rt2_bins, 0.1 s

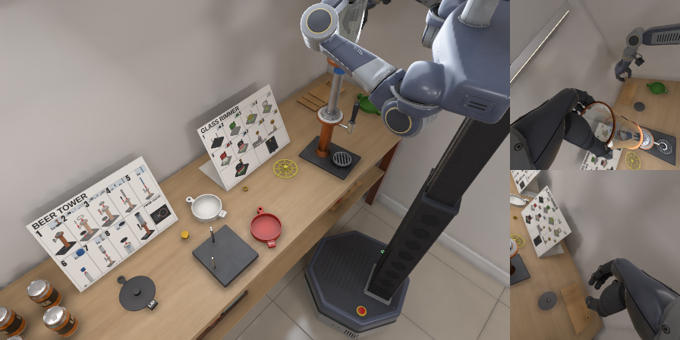R 423 -498 461, 0 0 -100, 94 34 0, 20, tips 15 29 124, 24 65 125, 6 65 125, -10 40 66, -21 39 59. L 371 -193 751, 0 0 -100, -61 79 0, 86, tips 15 8 124, 21 -93 125, 4 -94 125, -13 -89 122, -28 -89 109. Base. Camera 84 941 1196, 32 -57 -76, -87 -50 0

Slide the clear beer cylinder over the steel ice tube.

0 128 128 128 128 128 128 202 128 128 128 128 128 128 128 128 128 128 128 128 128 128 128 128 128 128 128 128 128 66 128 128 128 128 128 128 128 128 128 128 128 128 128 128 128 128 128 128
